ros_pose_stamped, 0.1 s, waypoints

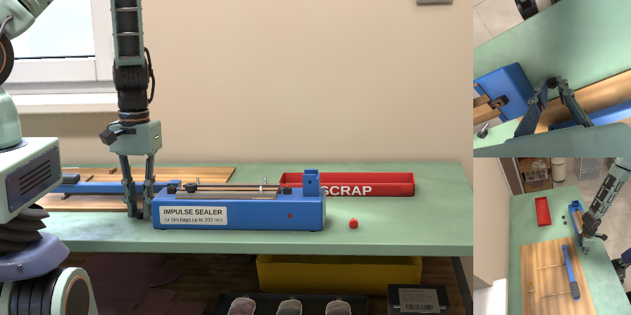R 417 -134 26, 0 1 -100, 16 99 1, 22. Base. Camera -1110 -613 504, 96 17 -23, 16 -99 -5
pose: {position: {x: 0.4168, y: -0.1342, z: 0.0261}, orientation: {x: -0.079, y: -0.997, z: -0.005, w: 0.003}}
gripper: {position: 0.0222}
base: {forward: 0.0000, left: 0.0000, turn_left: 0.000}

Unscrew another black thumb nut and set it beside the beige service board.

pose: {position: {x: 0.4165, y: -0.1342, z: 0.0267}, orientation: {x: -0.078, y: -0.997, z: -0.005, w: 0.003}}
gripper: {position: 0.0146}
base: {forward: -0.0001, left: 0.0000, turn_left: 0.000}
